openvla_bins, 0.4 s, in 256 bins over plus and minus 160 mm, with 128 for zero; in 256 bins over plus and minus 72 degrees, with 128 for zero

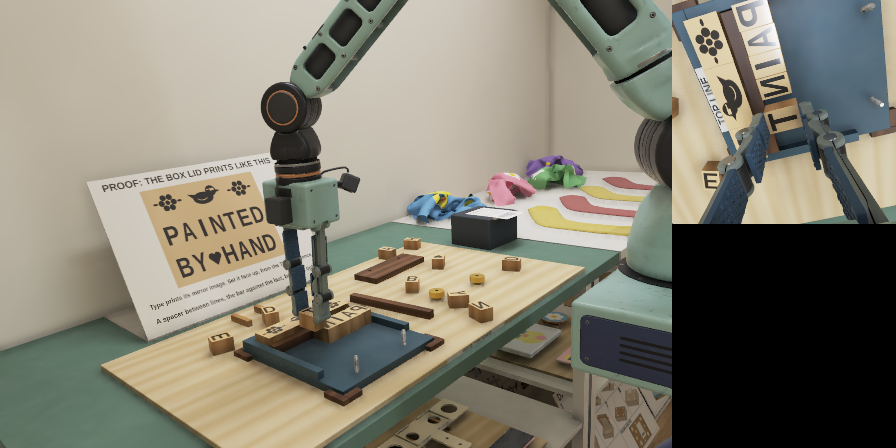R -37 115 813, 8 97 22, 71 11 -70, 33. Base. Camera 379, -8 -97 -22

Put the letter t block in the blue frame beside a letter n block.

128 141 132 128 128 128 50 128 128 128
